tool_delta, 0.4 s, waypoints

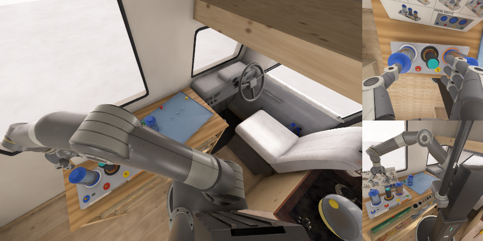R -511 641 177, -1 100 1, 82 0 57, 106, tips 0 -65 176, 30 63 178, 0 65 178, -30 62 178. Base. Camera 897, 0 84 55, 100 0 0

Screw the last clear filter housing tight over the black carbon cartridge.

R527608499500499434501t500499500i500501500m500499500r500501500 B500500500
